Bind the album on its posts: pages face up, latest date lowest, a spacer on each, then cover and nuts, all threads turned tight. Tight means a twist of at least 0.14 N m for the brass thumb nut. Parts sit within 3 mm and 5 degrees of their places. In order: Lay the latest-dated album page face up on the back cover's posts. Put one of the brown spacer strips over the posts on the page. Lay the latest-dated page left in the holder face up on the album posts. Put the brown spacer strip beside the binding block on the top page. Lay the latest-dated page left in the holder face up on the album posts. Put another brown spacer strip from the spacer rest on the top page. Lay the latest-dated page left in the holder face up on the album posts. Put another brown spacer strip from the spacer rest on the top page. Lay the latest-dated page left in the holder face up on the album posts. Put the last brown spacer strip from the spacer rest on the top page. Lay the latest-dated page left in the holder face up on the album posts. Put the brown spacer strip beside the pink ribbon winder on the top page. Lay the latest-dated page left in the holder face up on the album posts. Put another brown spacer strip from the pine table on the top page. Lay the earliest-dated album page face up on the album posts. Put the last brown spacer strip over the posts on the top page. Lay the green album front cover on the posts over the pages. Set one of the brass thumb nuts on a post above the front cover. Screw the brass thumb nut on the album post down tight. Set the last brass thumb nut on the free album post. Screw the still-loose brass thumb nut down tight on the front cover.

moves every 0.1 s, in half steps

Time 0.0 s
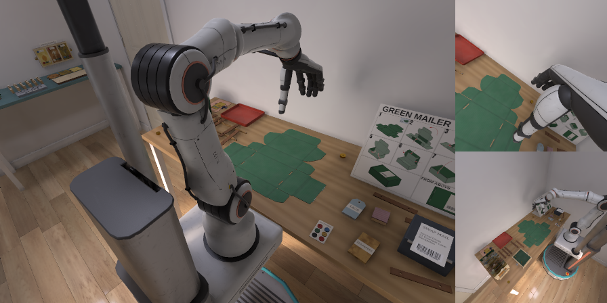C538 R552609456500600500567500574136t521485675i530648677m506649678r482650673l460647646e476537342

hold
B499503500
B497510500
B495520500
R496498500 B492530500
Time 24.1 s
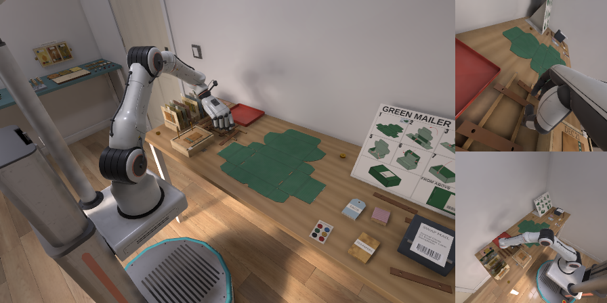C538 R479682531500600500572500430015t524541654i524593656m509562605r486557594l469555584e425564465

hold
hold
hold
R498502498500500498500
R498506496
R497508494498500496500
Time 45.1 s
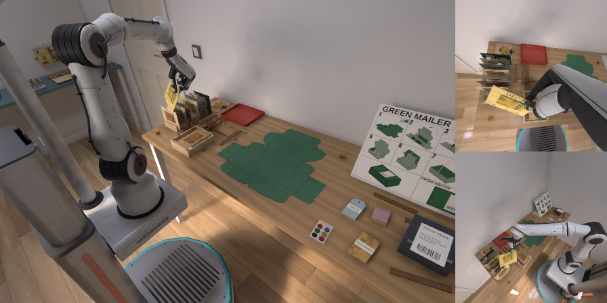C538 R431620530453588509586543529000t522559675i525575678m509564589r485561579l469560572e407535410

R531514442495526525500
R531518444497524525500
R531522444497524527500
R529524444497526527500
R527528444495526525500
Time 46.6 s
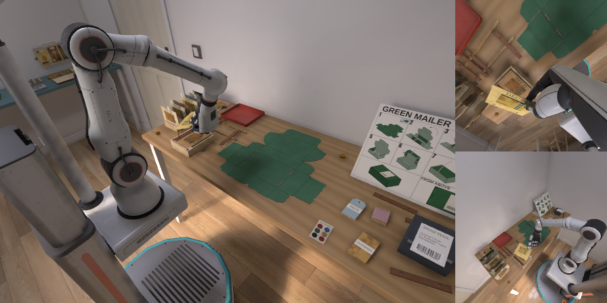C538 R450646494426540554532591475000t522559675i525575678m509564589r485561579l469560572e413535408

R507554473497524525500
R507552477497522523500
R504540485498518516500
R503526490497512510500
R501510494
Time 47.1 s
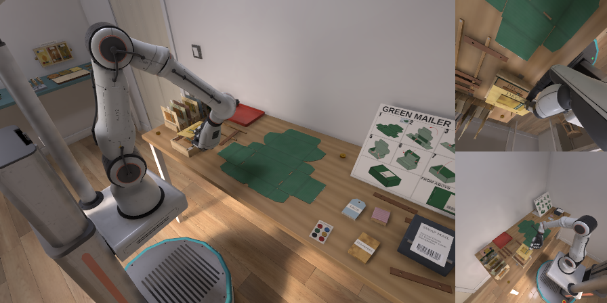C538 R452658490431528567509595470000t522559675i525575678m509564589r485561579l469560572e423537413

R500502498
hold
hold
hold
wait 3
Rt506528488
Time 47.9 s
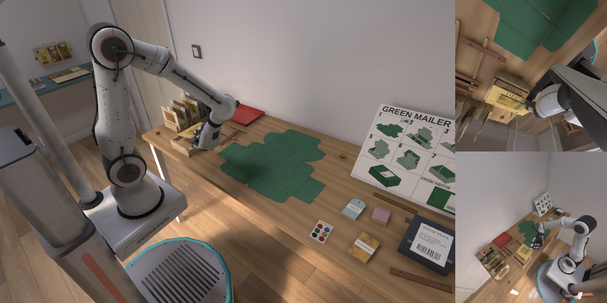C538 R452658489431529567509595469000t522559675i525575678m509564589r485561579l469560572e423537413

hold
R500500500
hold
R497496504502500500500
R489492511504500500500
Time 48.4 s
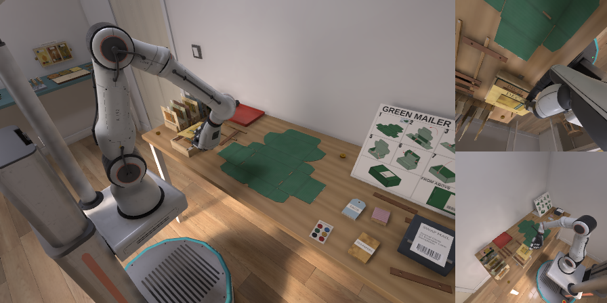C538 R451658490431528567509595470000t523559676i525575678m509564589r485561579l469560572e423538413

R482490520504498500500
R475490527
R473492527
R474498521
R482504514
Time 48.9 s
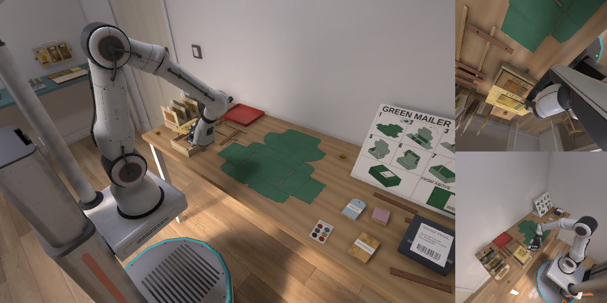C538 R445657497431528567510595471000t523559676i525575678m509564589r485561579l469560572e420537413

R489508509
R495510505
R496510502
R496510502
R494510503
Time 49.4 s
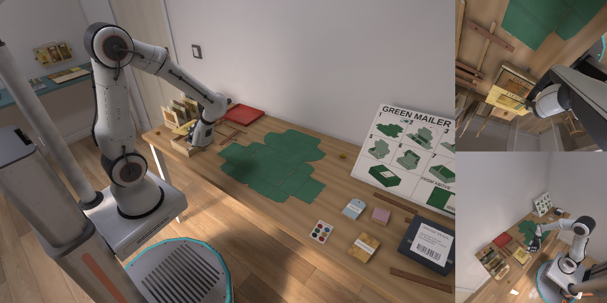C538 R443660499431527567510595471000t523559676i525575678m509564589r485561579l469560572e422537415

R496510500
R498508498
R500506498
hold
hold
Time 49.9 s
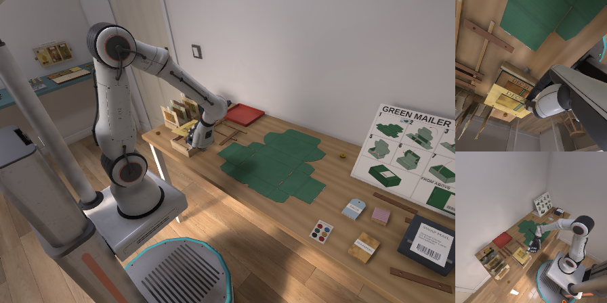C538 R443662499431527567509595471000t523559675i525575678m509564589r485561579l469560572e423538416

R498498500500500498500
hold
hold
hold
R500498500500498496500
R498496500499498492500
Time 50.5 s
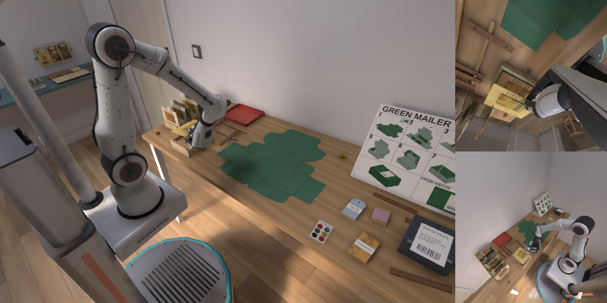C538 R443662499431529566511595471000t523559675i525575678m509564589r485561579l469560572e422538416

R498498500499498494500
R500500498
hold
R502500498
R502502498
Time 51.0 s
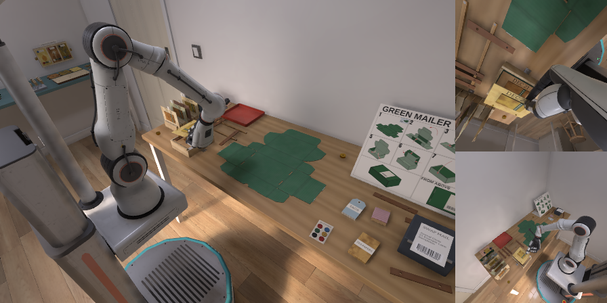C538 R443662499431531566514595471000t523559675i525575678m509564589r485561579l469560572e421537415

R502502500
R500502502
R498502502
hold
R496502500
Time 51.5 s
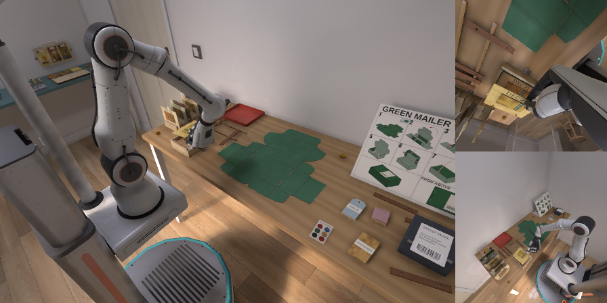C538 R443662499431531566514595471000t523559675i525575678m509564589r485561579l469560572e422538416

R498502500
R500502500t507527488
hold
hold
hold
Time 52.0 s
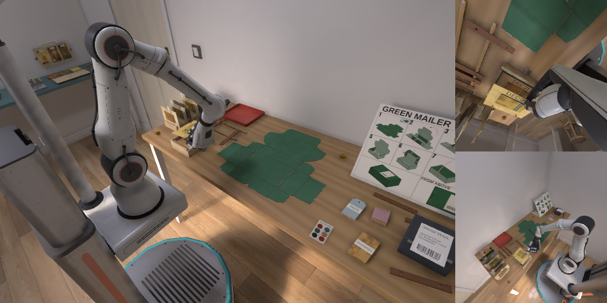C538 R443663499431530566514595471000t523559675i525575678m509564589r485561579l469560572e422538416

R498506500498500498500
R498512500495500495500
R498520500493500493500
R496526502491500491500
R496524502491500491500
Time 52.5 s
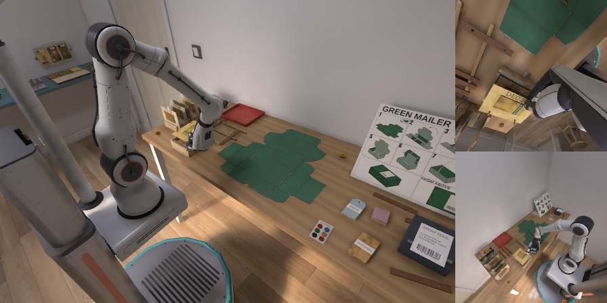C538 R443668499433538564519592466000t523560675i525576678m509564589r485561579l469560572e422538417

R498516500
R498508500498500496500
R498504500t505520492i502477490
R498500500498500498500t502507498i501492497
Rt501500500i501500500
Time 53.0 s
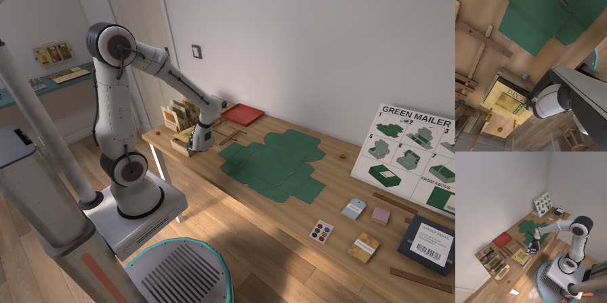C538 R443670499434540563521591464000t522559675i523578678m509564589r485561579l469560572e422538418

Rt500498500i501501500
Rt500498500i501501500
Rt500497500i501501499
Rt500497500i500502500
Ri500502500
